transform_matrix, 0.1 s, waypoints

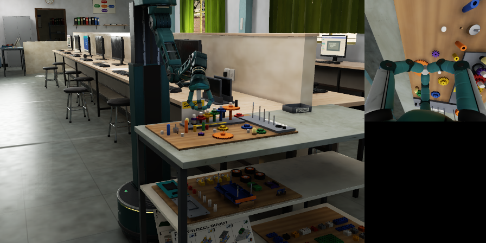R 646 -46 900, 16 -1 -99, -84 53 -15, 10, tips 0 -13 135, 11 6 135, -12 7 135. Base. Camera 2048 -802 1241, -88 42 -24, 43 90 0
matrix: -0.522 -0.837 0.163 0.646 -0.850 0.527 -0.013 -0.046 -0.075 -0.145 -0.987 0.900; gripper: 0.010; thumb: 0.000 -0.013 0.135; index: 0.011 0.006 0.135; middle: -0.012 0.007 0.135
base: 0.000 0.000 0.000

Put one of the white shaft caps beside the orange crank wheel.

matrix: -0.486 -0.871 0.069 0.682 -0.873 0.487 -0.007 -0.060 -0.027 -0.064 -0.998 0.852; gripper: 0.000; thumb: 0.000 -0.004 0.129; index: -0.002 -0.002 0.124; middle: 0.001 -0.001 0.124
base: 0.001 0.000 0.000
